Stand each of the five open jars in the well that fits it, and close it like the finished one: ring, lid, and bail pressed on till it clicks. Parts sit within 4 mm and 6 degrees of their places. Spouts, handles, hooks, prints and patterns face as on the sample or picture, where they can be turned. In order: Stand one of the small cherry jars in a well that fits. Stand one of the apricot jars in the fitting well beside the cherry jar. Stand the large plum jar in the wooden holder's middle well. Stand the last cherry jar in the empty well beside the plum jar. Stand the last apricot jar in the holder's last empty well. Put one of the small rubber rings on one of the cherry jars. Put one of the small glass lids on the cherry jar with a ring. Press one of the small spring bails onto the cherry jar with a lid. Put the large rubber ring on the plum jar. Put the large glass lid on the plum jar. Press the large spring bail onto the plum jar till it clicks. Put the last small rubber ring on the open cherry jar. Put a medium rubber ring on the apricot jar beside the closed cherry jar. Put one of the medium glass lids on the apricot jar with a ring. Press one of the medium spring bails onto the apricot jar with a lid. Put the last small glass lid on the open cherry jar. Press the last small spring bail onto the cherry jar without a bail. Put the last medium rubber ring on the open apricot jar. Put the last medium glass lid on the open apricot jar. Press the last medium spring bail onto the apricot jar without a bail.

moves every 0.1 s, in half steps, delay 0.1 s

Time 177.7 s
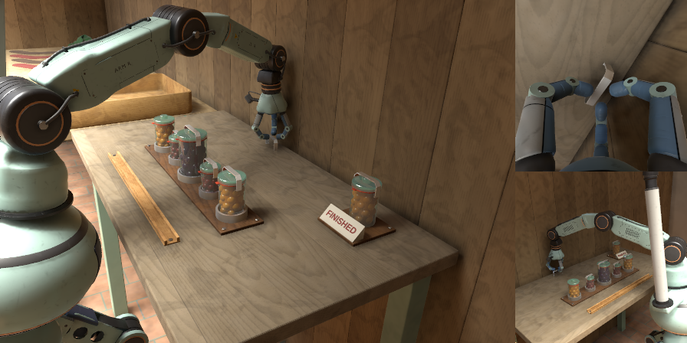C525 R513620562507600504592492538025t500480633i518510633m482511632e456532495

Ri496497500m504497500
Rt500503500i496497500m504497500
Rt500504500i495498500m504498500
Rt500499500i495498500m504498500
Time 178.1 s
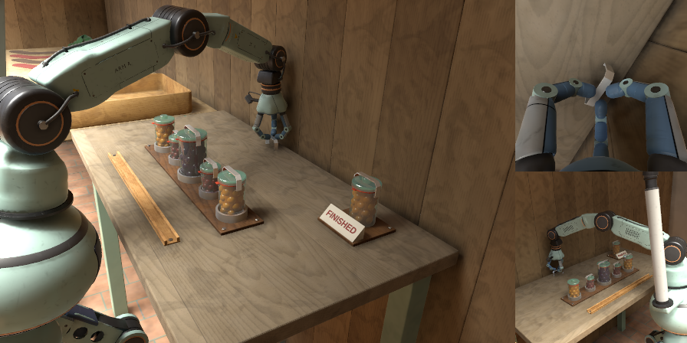C525 R513620562507600504592492538015t500484633i513508633m487508633e456532495

Ri495497500m504497500
Ri495497499m505497499
Ri495497500m505497500
Ri496497500m504497500
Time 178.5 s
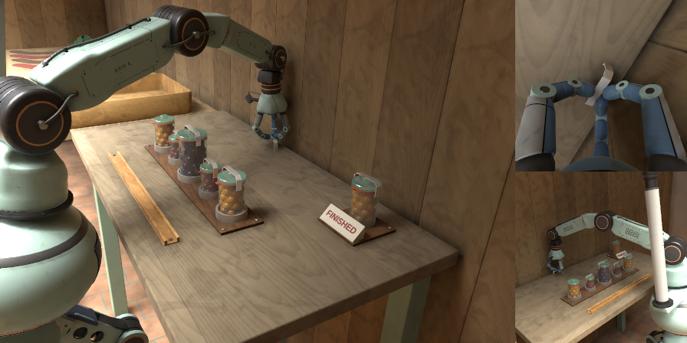C525 R513620562507600504592492538010t500482633i508506633m491506633e456532495

Ri496497500m504497500
R500500500t500502499i499498499m501499499
R500488500t500505498i497497497m503498497
R494472499t500506497i495497495m504497495
